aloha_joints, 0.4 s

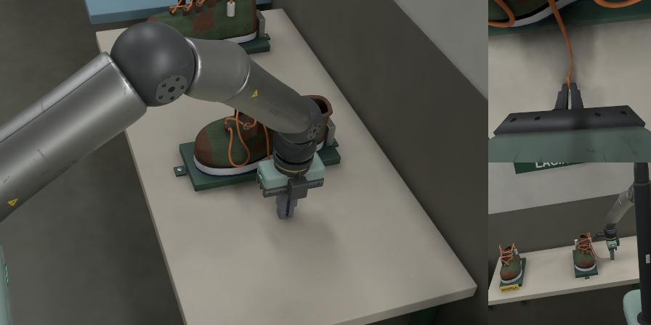R joints -9 57 11 79 -11 44 -65, 632 178 13, 0 3 -100, 100 -2 0, 5. Torso joints 534. Camera 235 -607 932, 27 68 -68, 95 -32 5
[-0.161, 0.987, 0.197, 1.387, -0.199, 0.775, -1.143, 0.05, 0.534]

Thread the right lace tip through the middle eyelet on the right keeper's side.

[-0.165, 0.990, 0.194, 1.379, -0.201, 0.787, -1.140, 0.18, 0.534]
